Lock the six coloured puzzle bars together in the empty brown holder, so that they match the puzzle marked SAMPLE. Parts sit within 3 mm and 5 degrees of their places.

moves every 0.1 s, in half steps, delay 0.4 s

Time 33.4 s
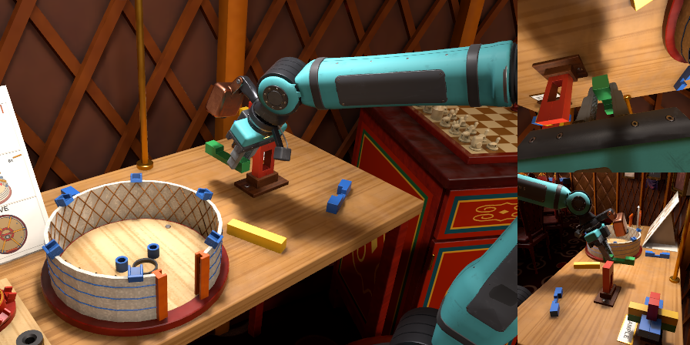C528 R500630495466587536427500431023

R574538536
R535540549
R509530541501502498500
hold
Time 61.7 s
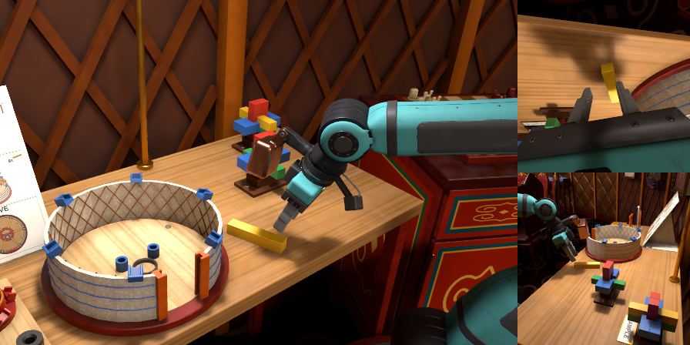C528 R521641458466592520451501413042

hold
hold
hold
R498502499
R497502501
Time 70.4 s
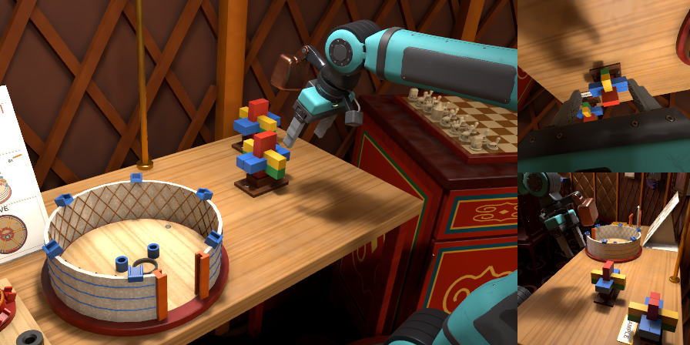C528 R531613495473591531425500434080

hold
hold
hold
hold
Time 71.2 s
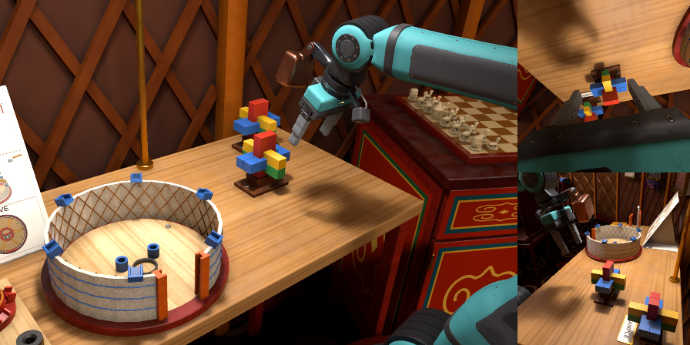C528 R533611493474592530424500434080

hold
hold
hold
hold
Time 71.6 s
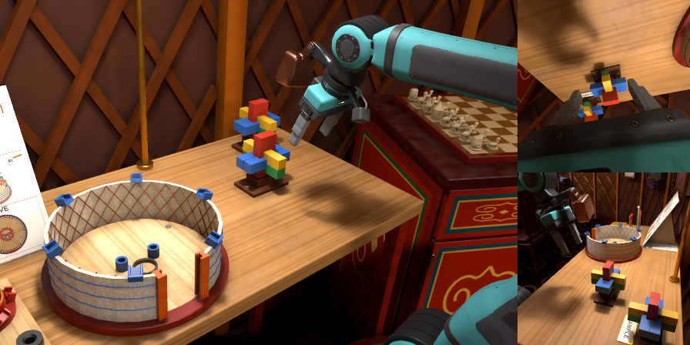C528 R533611493474592530424500434080

done
